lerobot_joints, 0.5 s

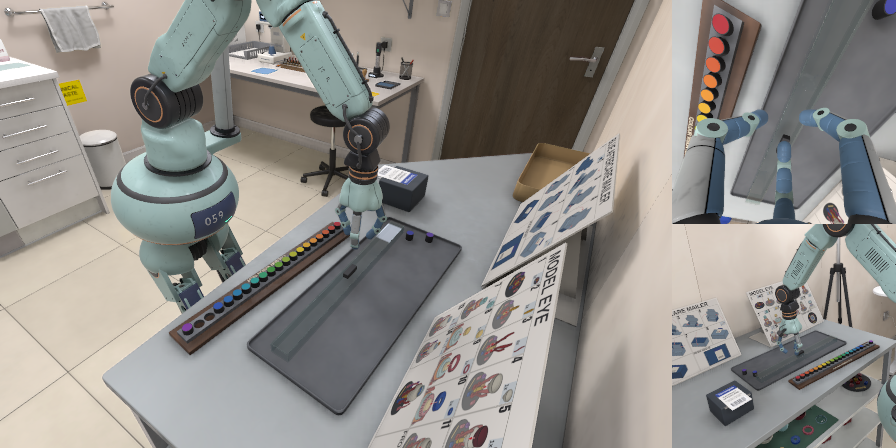R joints -9 33 104 -2 37 20, 479 73 88, -1 0 -100, 99 -17 -1, 42, tips 0 -29 146, 25 14 146, -25 15 147. Torso joints 300. Base. Camera 798 -527 604, -44 69 -58, 84 55 2
{"j1.pos": -8.6, "j2.pos": 33.2, "j3.pos": 104.1, "j4.pos": -1.8, "j5.pos": 37.1, "j6.pos": 19.6, "grip.pos": 30, "thumb_x.pos": 0.0, "thumb_y.pos": -29.2, "thumb_z.pos": 146.3, "index_x.pos": 24.8, "index_y.pos": 14.2, "index_z.pos": 146.4, "middle_x.pos": -25.3, "middle_y.pos": 15.0, "middle_z.pos": 146.9, "t1.pos": 299.9, "forward.pos": 0.0, "left.pos": 0.0, "turn_left.pos": 0.0}

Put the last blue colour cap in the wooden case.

{"j1.pos": -15.0, "j2.pos": 38.3, "j3.pos": 93.5, "j4.pos": -2.4, "j5.pos": 42.8, "j6.pos": 47.7, "grip.pos": 30, "thumb_x.pos": 0.0, "thumb_y.pos": -29.4, "thumb_z.pos": 146.3, "index_x.pos": 25.0, "index_y.pos": 14.2, "index_z.pos": 146.4, "middle_x.pos": -25.9, "middle_y.pos": 14.9, "middle_z.pos": 146.5, "t1.pos": 299.9, "forward.pos": -0.1, "left.pos": 0.0, "turn_left.pos": 0.0}
